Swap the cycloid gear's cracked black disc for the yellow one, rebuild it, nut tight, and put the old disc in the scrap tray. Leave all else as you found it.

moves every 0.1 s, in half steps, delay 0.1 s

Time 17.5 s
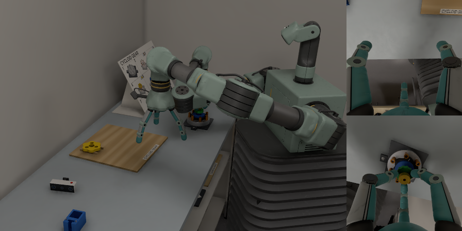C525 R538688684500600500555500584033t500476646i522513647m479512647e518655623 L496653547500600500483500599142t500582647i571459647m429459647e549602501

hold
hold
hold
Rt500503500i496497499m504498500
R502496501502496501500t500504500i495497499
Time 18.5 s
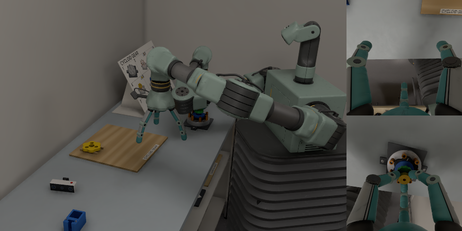C525 R538688684500600500558500581023t500481647i517510647m482510647e518655623 L496653547500600500483500599142t500582647i571459647m429459647e549602501

R503498499500388500500t500505497i492494495m511495496
R503496499500362500500t500504497i493494496m509496497
R501496498500348500500t500505498i493493496m509496497
R501496498500342500500t500506498i492493496m509496496e501430478
R501496498500340500500t500507497i491492495m510495495
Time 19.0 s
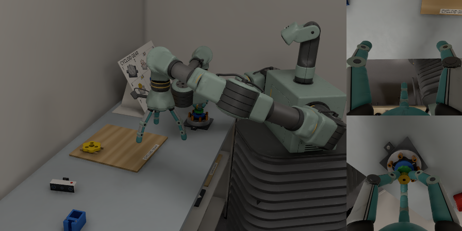C525 R538688684500600500497500600021t500481646i516510646m483509646e518647621 L496653547500600500483500599142t500582647i571459647m429459647e549602501

R501496498500340500500i490492494m512495494
R503496499500340500500m511495495
R503496499500340500500t500507497
R503496499500338500500i491492495e510424487
R503496499500340500500
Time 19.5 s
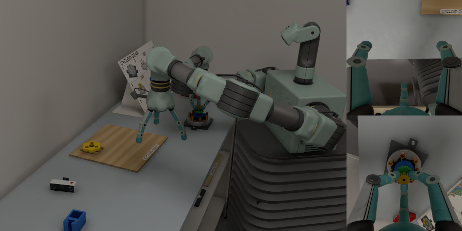C525 R538688684500600500408500539021t500481646i515510646m484509646e518634618 L496653547500600500483500599142t500582647i571459647m429459647e549602501

R503496499500340500500
R503496499500340500500
R503496499500340500500
R503496499500340500500e520426504
R503496499500340500500
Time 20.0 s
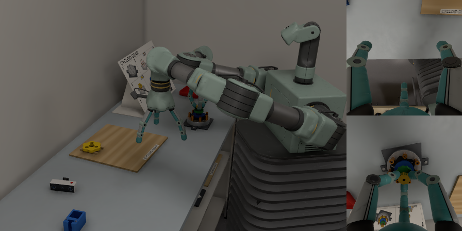C525 R538688684500600500414500448021t500481646i515510646m484509646e521619618 L496653547500600500483500599142t500582647i571459647m429459647e549602501

R503496499500340500500
R503496499500340500500
R502496501500340500500e526428516
R502496501500340500500t500508496i491491494
R502496501500338500500
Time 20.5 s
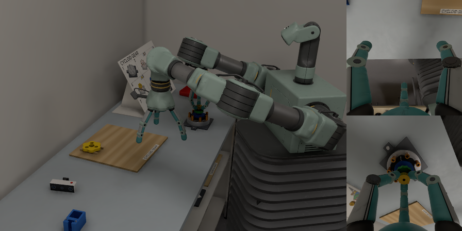C525 R538688684500600500511500401021t500481646i515510646m484509646e525605620 L496653547500600500483500599142t500582647i571459647m429459647e549602501

R502496501499338502500
R502496501499340502500
R502496501499342502500e539430536
R502496501502350501500
R500496500502364501500
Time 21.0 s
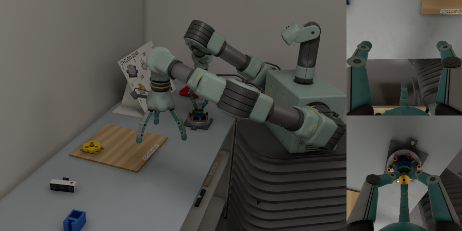C525 R538688684500600499591500460021t500481646i516509646m484509646e531591626 L496653547500600500483500599142t500582647i571459647m429459647e549602501

R500496500502402501500
hold
hold
hold
hold
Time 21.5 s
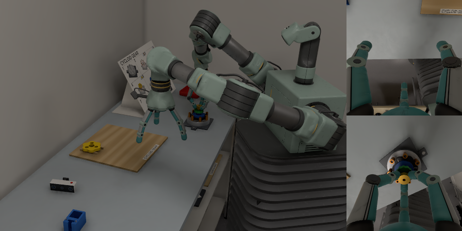C525 R539688684500600500599500511021t500481646i516509646m484509646e536583631 L496653547500600500483500599142t500582647i571459647m429459647e549602501

hold
R500500500t500506498i493493497m508496497
R500502500500506500500t500502499i498498499m503499499
R500502500500512500500t500499500i501500500m499500500
R500502500500528500500t500498500i502501500m498501500
R502502501500562500500t500496500i503501500m497501500
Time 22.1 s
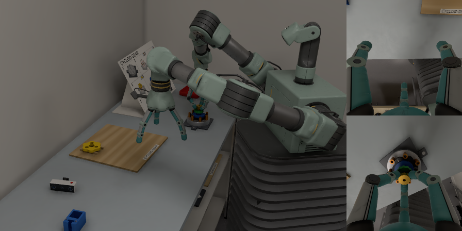C525 R538688684500600500600500510023t500481646i516510646m483510647e536584631 L496653547500600500483500599142t500582647i571459647m429459647e549602501

R503500499500600500500
R504500500500628500500t500498500e464558462
R503498497500642500500i502501500m499501500
R503498499499648502500t500499500m499501500
R503498499500650500500m499501500
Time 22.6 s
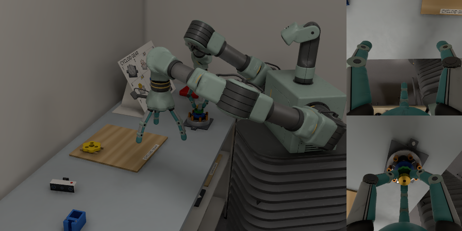C525 R538689684500600500583500444030t500477646i520512646m480511647e531591626 L496653547500600500483500599142t500582647i571459647m429459647e549602501

R503498499500650500500
R503498499500650500500t500499501i501500500e470572469
R503498499500650500500m499500500
R503498499502650501500
R503498499500650500500e478572481
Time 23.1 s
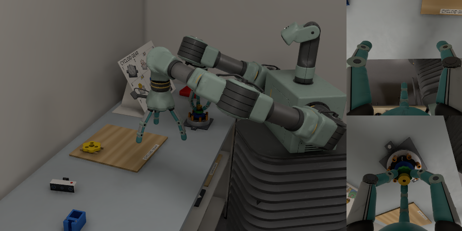C525 R538689684500600500500500400032t500475647i521512647m479512647e525604621 L496653547500600500483500599142t500582647i571459647m429459647e549602501

R500498500500650500500
R502498501500650500500
R502498501500650500500e482572490
R503498499500650500500
R503498499500650500500
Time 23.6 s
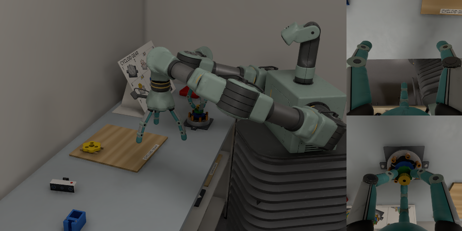C525 R538689684500600500417500444033t500475647i521512647m479512647e521618618 L496653547500600500483500599142t500582647i571459647m429459647e549602501

R503498499500652500500
R503498499500652500500e489572495
R502498501500650500500
R503496499500650500500
R502496501502650501500
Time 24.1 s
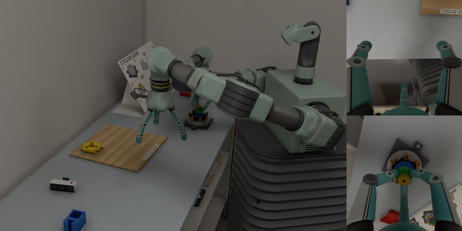C525 R538689684500600500407500538033t500475647i521512647m479512647e519631618 L496653547500600500483500599142t500582647i571459647m429459647e549602501

R503496499502650501500
R502498501502650501500e498570505
R503498499500650500500
R502498501499650502500
R502498501499650502500
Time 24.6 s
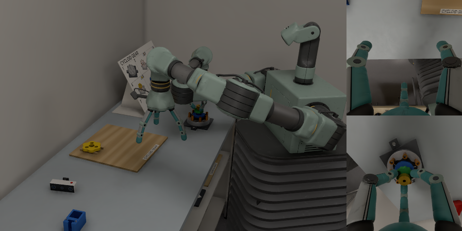C525 R538689684500600500480500598033t500475647i521512647m479512647e518644619 L496653547500600500483500599142t500582647i571459647m429459647e549603501

R502498501500642500500
R503498499500628500500
R503498499500590500500
hold
hold
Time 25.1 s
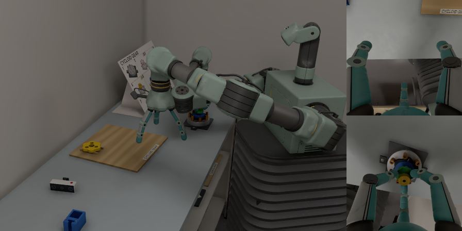C525 R538689684500600500558500581033t500475647i521512647m479512647e518654623 L496653547500600500483500599142t500582647i571459647m429459647e549603501

R503496499500508500500
hold
hold
L503498499
Rt500505500i496498500m504498500
R502498501500498500500t500506500m505498500
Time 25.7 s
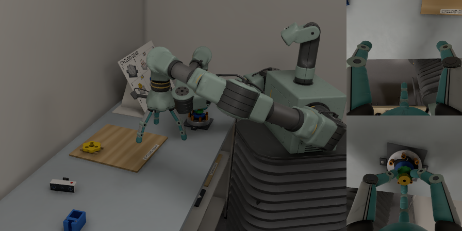C525 R538689684500600500563500578033t500475647i521512647m479512647e518655623 L496653547500600500483500599142t500582647i571459647m429459647e549603501

R503498499500496500500t500506500i496498500m505498500
Rt500506500i496498500m505497500
R503498499500492500500t500501500i496498500m501500500
R503498499500480500500t500503498i497498498m504498498
R502498501499460502500t500506497i493496496m508495496
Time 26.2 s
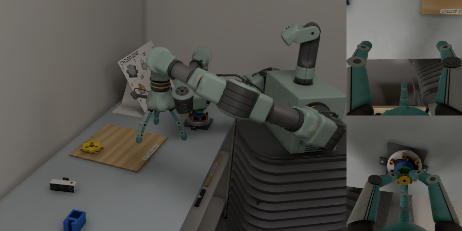C525 R538689684500600500561500579023t500481648i517510647m483510648e518655623 L496653547500600500483500599142t500582647i571459647m429459647e549603501

R503498499499424502500t500508497i492495496m509495496
R503496499499388502500t500507497e499458482
R503496499502362501500i494495497
R503496499502348501500e501438472
R503496499502344501500t500507497i493494496m509495496
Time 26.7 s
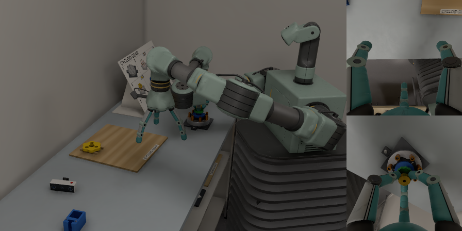C525 R538689684500600500506500600021t500482647i516510646m483510647e518649621 L496653547500600500483500599142t500582647i571459647m429459647e549602501

R502496501500340500500t500508496i492493495m510495495
R502496501500340500500t500509496i491492495m511494494
R502496501500340500500e506426485
R501496498500340500500
R501496498500340500500i490493495
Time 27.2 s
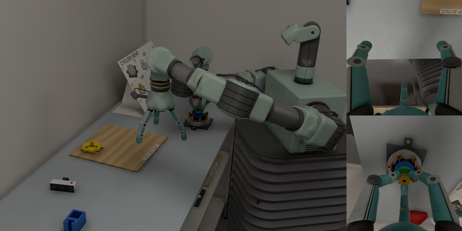C525 R538689684500600500424500565021t500482647i516510646m484510646e518636619 L496653547500600500483500599142t500582647i571459647m429459647e549602501

R501496498500340500500
R501496498500340500500e515426496
R503496499500340500500
R503496499500340500500
R503496499499340502500
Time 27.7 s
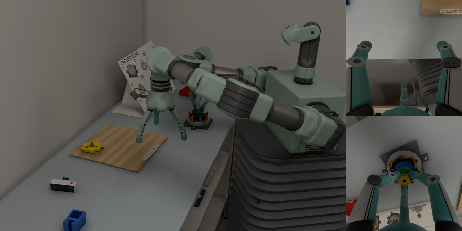C525 R538689684500600500409500458021t500482647i516510646m484509646e520621618 L496653547500600500483500599142t500582647i571459647m429459647e549602501

R503496499499340502500
R503496499499340502500e522428510
R503496499502340501500
R501496498502340501500
R501496498500340500500i491492495e529428519
